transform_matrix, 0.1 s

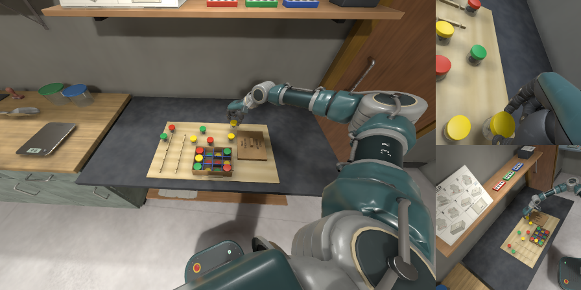R 598 -299 106, 1 -1 -100, 85 53 0, 17, tips 15 24 125, 15 69 126, 7 43 69, -10 41 61, -21 40 56. Base. Head -21 52. Camera 123 -32 608, 57 -22 -79, -36 -93 0
matrix: -0.532 0.847 0.007 0.598 0.847 0.532 -0.012 -0.299 -0.014 0.000 -1.000 0.106; gripper: 0.017; thumb: 0.015 0.024 0.125; index: 0.015 0.069 0.126; middle: 0.007 0.043 0.069; ring: -0.010 0.041 0.061; little: -0.021 0.040 0.056
base: 0.000 0.000 0.000
head: -0.367 0.906

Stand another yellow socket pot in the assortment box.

matrix: -0.401 0.916 0.000 0.549 0.916 0.401 -0.011 -0.268 -0.010 -0.005 -1.000 0.109; gripper: 0.003; thumb: 0.016 0.029 0.124; index: 0.016 0.063 0.125; ring: -0.010 0.041 0.062
